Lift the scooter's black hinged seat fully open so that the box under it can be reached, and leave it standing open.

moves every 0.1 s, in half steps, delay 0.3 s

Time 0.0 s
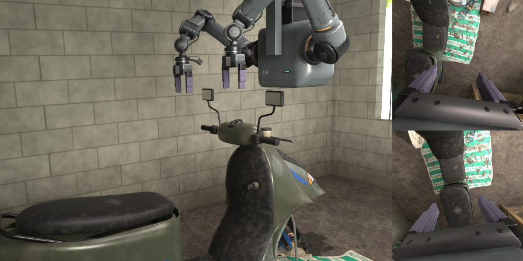C509 R484524681500600500550500413094e510433748 L537519619500600500550500414094e587415569

hold
B502503503
B506511512
B511521525
B516532536
B521541546
B518549554
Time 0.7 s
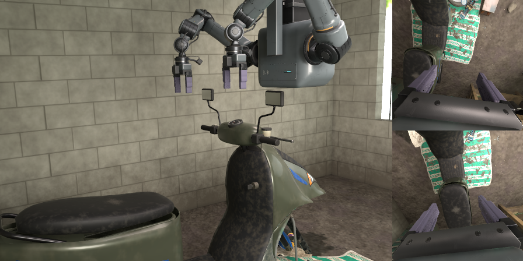C509 R484524675500600500552500415094e509433744 L538519614500600500553500415094e588415567

B511555560
B508559564
B511561565
B515560563
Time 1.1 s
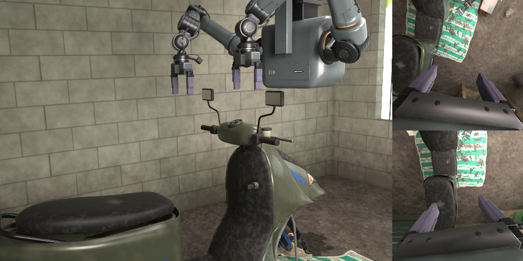C509 R486524636500600500564500423094e501433712 L549519584500600500565500424094e603415547

B517555559
B517549554
B517541546
B515532535
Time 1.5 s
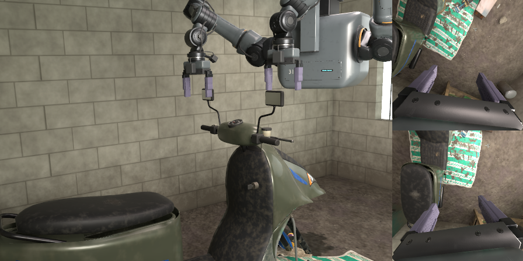C509 R502524589500600500578500437094e502433666 L574519550500600500578500438094e635415524

B511522524
B506511513
hold
hold
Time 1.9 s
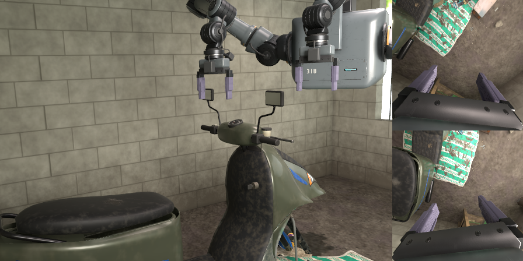C509 R516524557500600500585500448094e507433631 L592519528500600500586500448094e658415509

hold
hold
hold
hold
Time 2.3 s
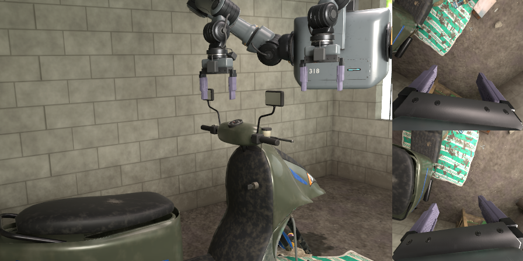C509 R517524555500600500586500449094e507433625 L594519526500600500586500449094e662415507

R500506500 L500506500
R500514500e500514500 L500514500e500514500
R500522500e501524502 L500522500e503524501
R500528500e501532502 L500528500e503532501
R500536500e500536500 L500536500e500536500
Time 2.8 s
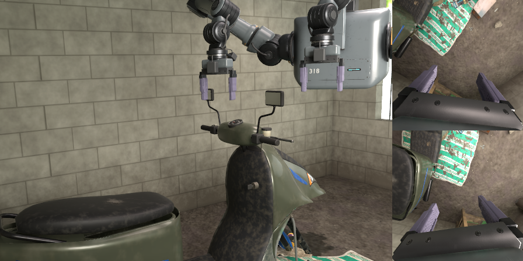C509 R517525555500600500586500449094e507433626 L594520526500600500586500449094e661415507

R500544500e499542498 L500544500e497542499
R500552500e497544497 L500552500e495546497
R500548500e497544499 L500548500e497544497
R500542500e500540500 L500542500e500540500
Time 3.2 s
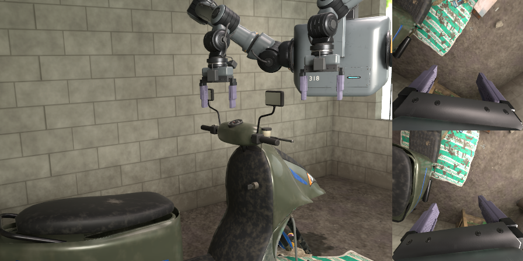C509 R517533555500600500586500449094e507440626 L594527526500600500586500449094e661422507

R500538500e500538500 L500538500e503540501
R500540500e500540500 L500540500e502540499
R500540500e500540500 L500540500e500540500
R500538500e500540500 L500538500e500540500
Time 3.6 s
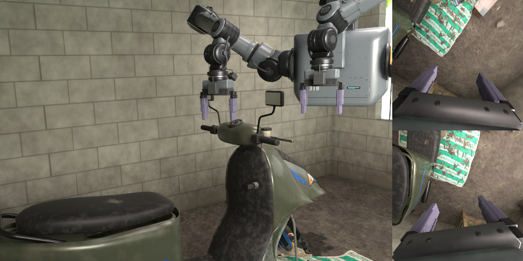C509 R517543554500600500586500449094e507449625 L594537526500600500586500449094e661431507

R500540500e500540500 L500540500e500540500
R500540500e500540500 L500540500e500540500
R500538500e500540500 L500538500e500540500
R500540500e500540500 L500540500e500540500
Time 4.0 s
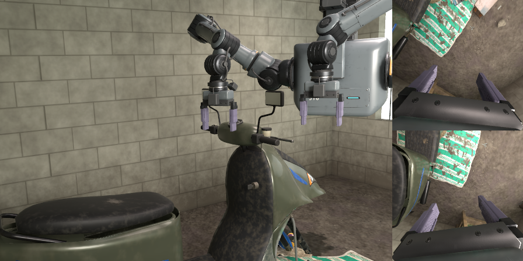C509 R517552554500600500586500449094e507458625 L594546526500600500586500449094e661440507

R500540500e500540500 L500540500e500540500
R500538500e501540502 L500538500e500540500
R500540500e500540500 L500540500e500540500
R500540500e500540500 L500540500e500540500
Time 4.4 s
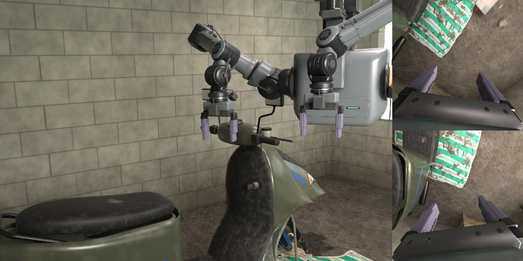C509 R517561554500600500586500449094e507467625 L594555526500600500586500449094e661449507

R500540500e500540500 L500540500e500540500
R500538500e501540502 L500538500e503540501
R500542500e500542500 L500542500e500542500
R500542500e500542500 L500542500e500542500
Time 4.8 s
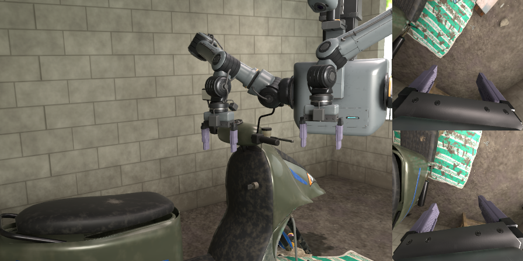C509 R517570555500600500586500449094e507476625 L594564526500600500586500449094e661458507

R500542500e500542500 L500542500e500542500
R500540500e500540500 L500540500e500540500
R500540500e500540500 L500540500e500540500
R500540500e500540500 L500540500e500540500
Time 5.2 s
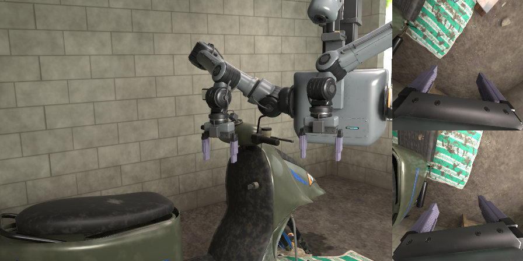C509 R517580554500600500586500449094e507487625 L594574526500600500586500449094e661469507

R500540500e500540500 L500538500e501540502
R500536500e501538502 L500536500e503538501
R500532500e503536503 L500532500e505538503
R500524500e503532503 L500526500e506532504
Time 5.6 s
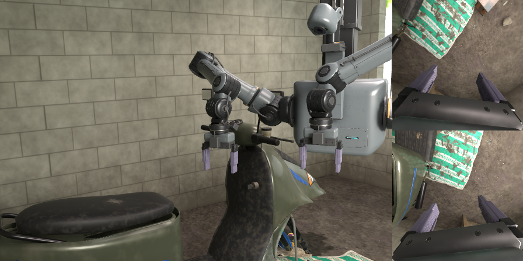C509 R517588554500600500586500449094e507494625 L594582526500600500586500449094e661476507

R500516500e501522502 L500516500e503520503
R500508500 L500508500
hold
hold
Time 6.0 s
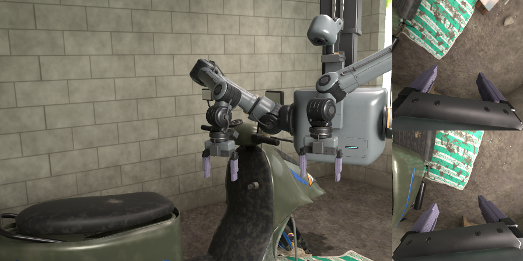C509 R517594555500600500586500449094e508502626 L594588526500600500586500449094e662484507

hold
hold
R487510500496506499500
R470520499489512497500
R448532494478522497500
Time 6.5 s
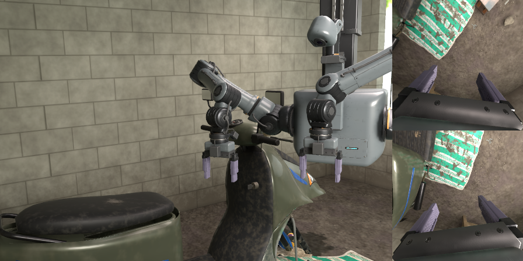C509 R517594555500600500586500449094e507503626 L594589526500600500586500449094e662485507

R429542488470530497500
R413552487465538497500
R405556485463542497500 L500500500
R400556491464544499500
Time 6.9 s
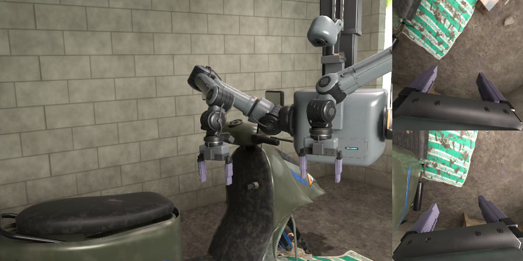C509 R511598554501600491581494442094e504510632 L594589526500600500586500449094e662485507

R401554495465544501500
R407550499467542503500e512690555
R411548504470540504500e530686539
R408548516471542508500e550666536
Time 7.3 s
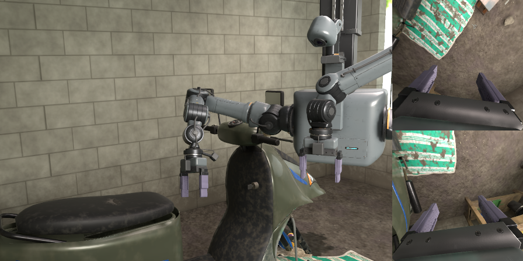C509 R488611552495593463557472423094e499544652 L594589526500600500586500449094e662485507

R401546525468544511500e565644537
R399542533466546513500e576624538
R404536540467548515500e583606534
R411532544468548517500e585592527
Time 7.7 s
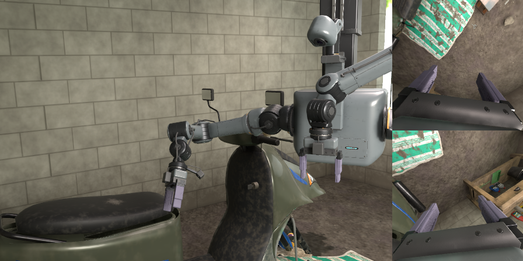C509 R470620553481583448536456418094e505573658 L594589526500600500586500449094e662485507

R416528547468548517500e584582518
R422526549467548515500e580576507
R427522552466548513500e572568495
R431520552468550513500e562562484
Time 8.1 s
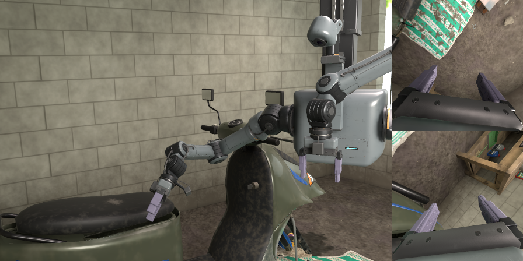C509 R450629561454566440513439422094e522597665 L594589526500600500586500449094e662485507

R437516551468550513500e552556472
R441516549470552510500e542552461
R442516549469552508500e530548450
R446516547469552508500e520544441
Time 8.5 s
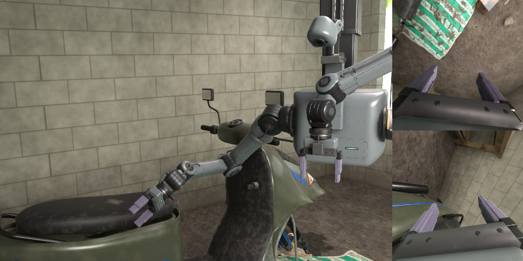C509 R434635572428547449494422438094e537611664 L594589526500600500586500449094e662485507

R450516546471552508500
R452516546473552507500
R454514545473552507500
R456514544474554504500
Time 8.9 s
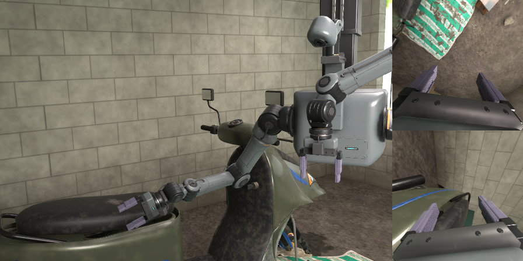C509 R422639582410532471480410462094e543622654 L594589526500600500586500449094e662485507

R458514544474554504500e472508404
R460514543475554506500e463496403
R462514544477552506500
R468512538478546505500
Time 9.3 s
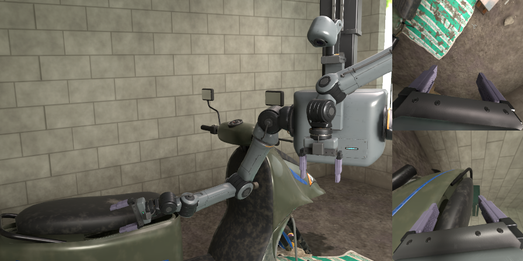C509 R413643592404526501474404491094e543628635 L594589526500600500586500449094e662485507

R475510532483540506500
R482506523489530504500
R490502514492520503500
R495502510
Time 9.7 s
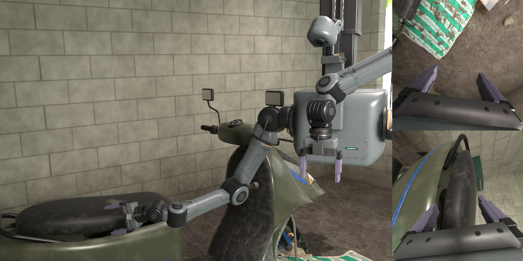C509 R405647600409526532479404517094e534626615 L594589526500600500586500449094e662485507

hold
R501500502
hold
hold
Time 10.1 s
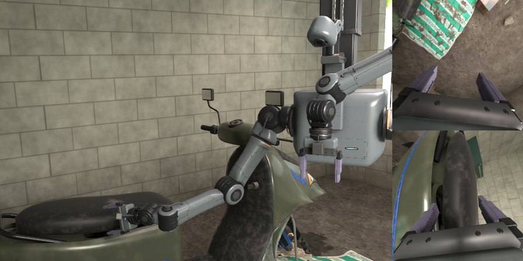C509 R402648603414526544484405526094e529621605 L594589526500600500586500449094e662485507

R489502506
R477506512
R468508517
R463510516
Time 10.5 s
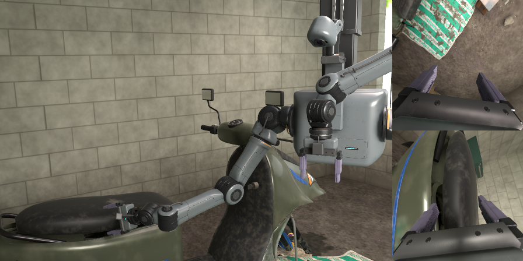C509 R402648604414526544484405526094e529621605 L594589526500600500586500449094e662485507

R464512518
R468510517
R471508514
R476506510
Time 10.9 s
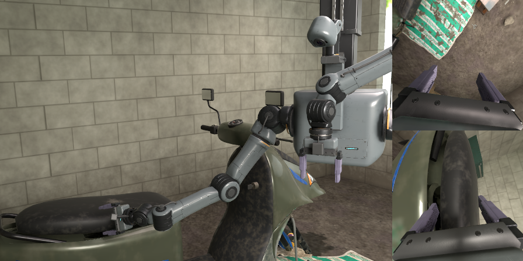C509 R396650607414526544484405526094e524617604 L594589526500600500586500449094e662485507

R482506508
R487506506
R491504505
R495502504
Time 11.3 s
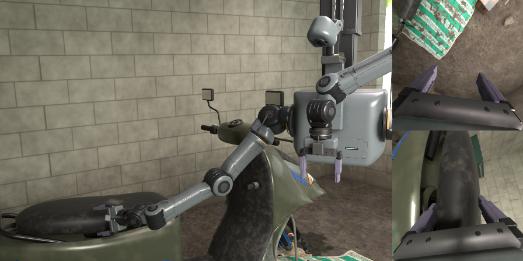C509 R390652610414526544485405526094e517611602 L594589526500600500586500449094e662485507

hold
hold
R500500500
hold
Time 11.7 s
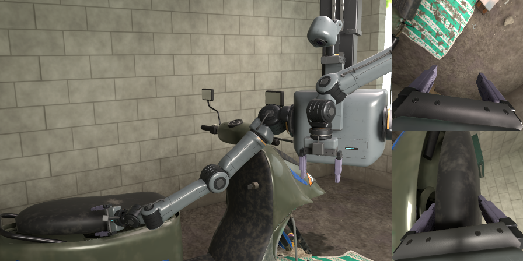C509 R388652611414526544484405526094e514607600 L594589526500600500586500449094e662485507

hold
hold
R500500500500502500477
hold
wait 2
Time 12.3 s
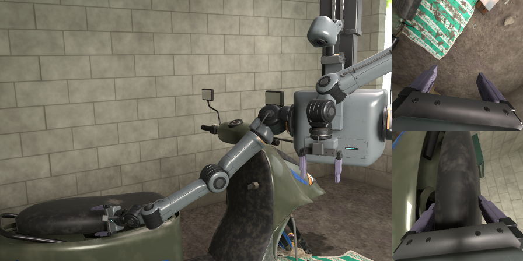C509 R387653611414526544484405526094e514607600 L594589526500600500586500449094e662485507

hold
hold
R500496500
R501490502496500501500
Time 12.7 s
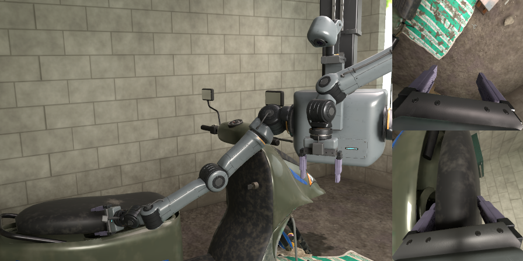C509 R387653611414526545485405526089e513606599 L594589526500600500586500449094e662485507

R503476503495500504500
R506458504492500507500
R508438506491502509500
R511422509488502515500e533538542
R517412513487502517500
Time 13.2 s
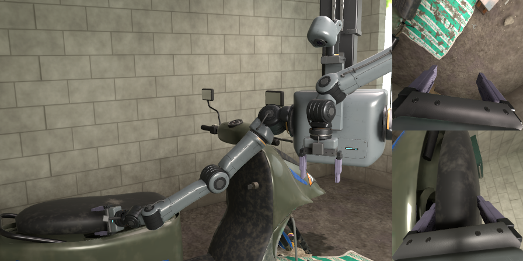C509 R388652611413524544487404527088e515608601 L594589526500600500586500449094e662485507

R524404515485502520500
R530398520484502522500
R537394523483500525500
R543394528483500525500e534526544
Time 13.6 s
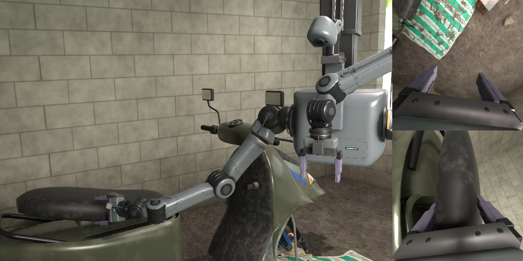C509 R390639612411517542498406534088e521616608 L594589526500600500586500449094e662485507

R548398530483502525500e531522542
R551402534483502525500e532520538
R556406536483500525500
R561410539484500527500
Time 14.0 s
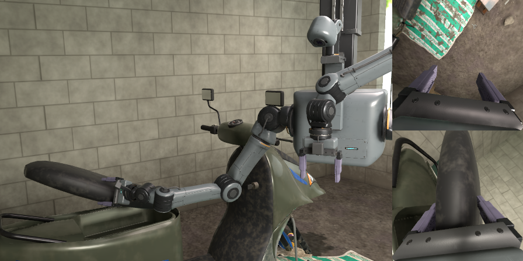C509 R397619616409506541514411544088e529623616 L594589526500600500586500449094e662485507

R566414541484500527500
R571418544483500525500e537514536
R575424547483500525500
R577430548485500524500
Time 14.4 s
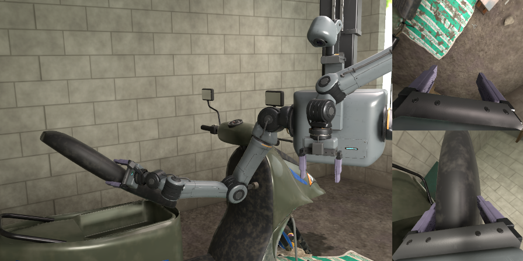C509 R407600623409493541530421553088e536627623 L594589526500600500586500449094e662485507

R580436549485500524500
R583440553485500524500e547512535
R585446554485500524500e551510538
R588452555485500524500e556510536
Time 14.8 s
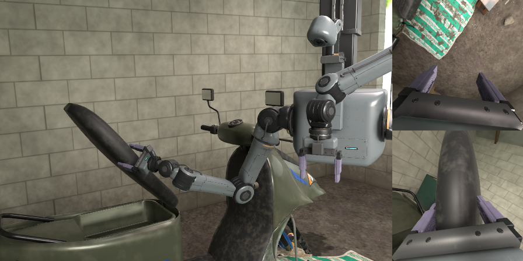C509 R422584631412480543545435562088e545630630 L594589526500600500586500449094e662485507

R590460556485500524500e560508535
R590466556485500524500
R588474555487500523500
R582480551488500521500
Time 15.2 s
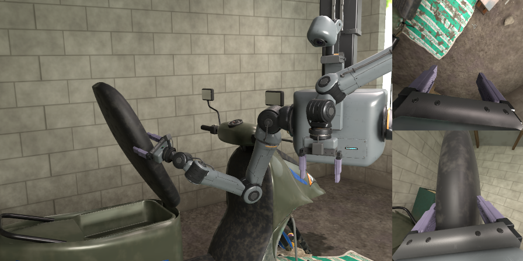C509 R439573641417468546556453568088e555632636 L594589526500600500586500449094e662485507

R575486547489500518500
R564492542491500516500e557496525
R552496535493500511500e549492526
R538500525496500508500
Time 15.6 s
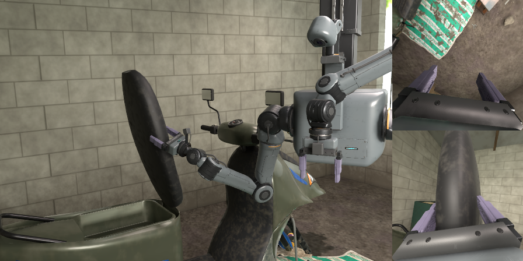C509 R457566651424458550563472572088e569633641 L594589526500600500586500449094e662485507

R523502518499498504500
R515502512501500502500
R515502512
hold
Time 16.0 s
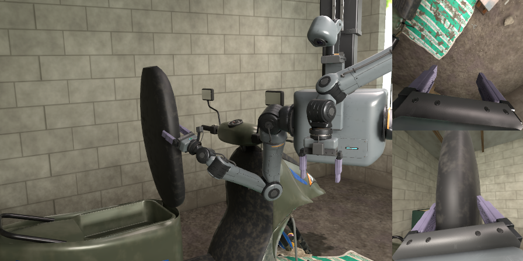C509 R468565658429454553566485574088e578633644 L594589526500600500586500449094e662485507

hold
R511502509499498498510
R509502508499498496505
R506502506501498496500
R504502505
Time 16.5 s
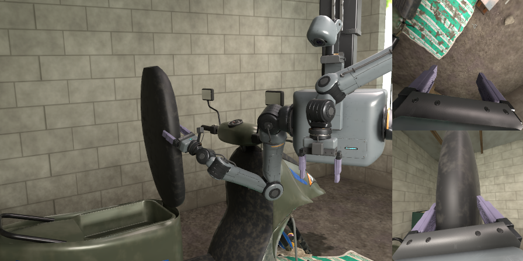C509 R468565658430452553566485574088e579633644 L593589526500600500586500449094e662485507

R501502504
R500502500501500497500
R510508492501500497500
R522516484
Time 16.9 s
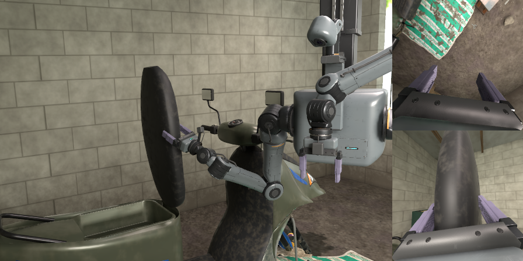C509 R469565659429453553566484574094e579633644 L594589526500600500586500449094e662485507

R534524474
R540532463
R541542453
R537552446e553500470
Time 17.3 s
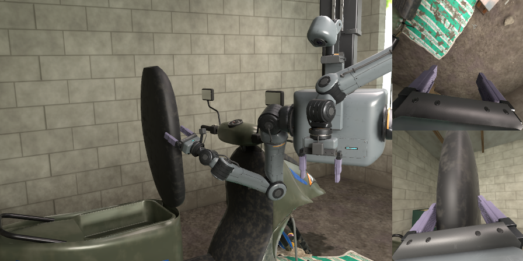C509 R472567656429454553565483574093e582633643 L594589526500600500586500449094e662485507

R532558439e546498468
R526560439
R520554445e525498473
R512544454e503500497
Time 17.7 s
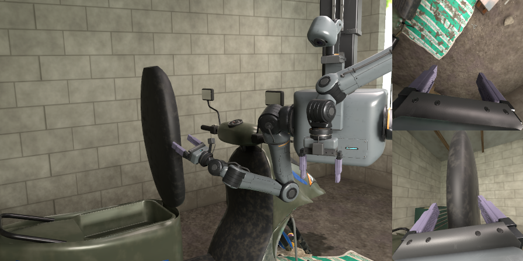C509 R480577645428454553565483574093e594633637 L594589526500600500586500449094e662485507

R507530470e495502504
R503516484
R502508493
hold
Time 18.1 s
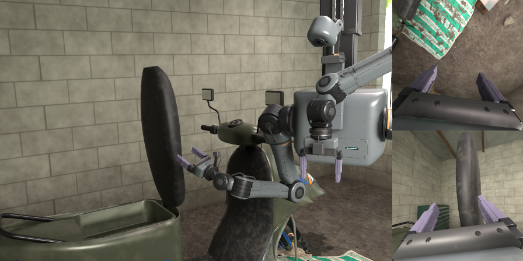C509 R484588634429454553565483574093e599633632 L594589526500600500586500449094e662485507

hold
R498500501
hold
hold
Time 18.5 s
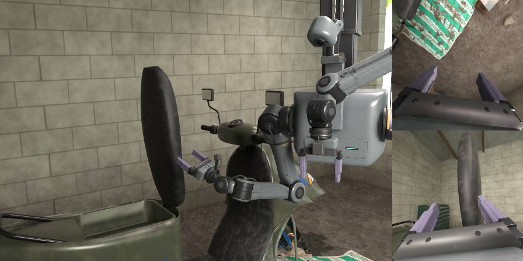C509 R485590633429454553565483574093e599633631 L594589526500600500586500449094e662485507

hold
hold
hold
hold
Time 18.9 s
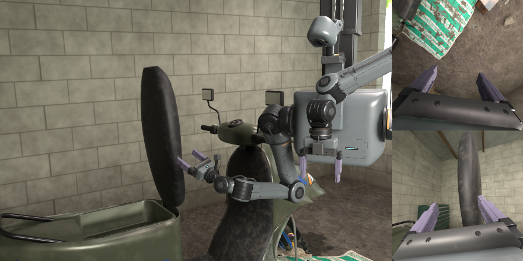C509 R484590633429454553565483574093e599633631 L594589526500600500586500449094e662485507

hold
hold
hold
hold
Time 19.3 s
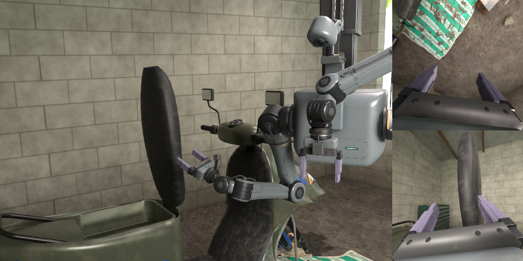C509 R484590633429454553565483574093e599633631 L594589526500600500586500449094e662485507

done
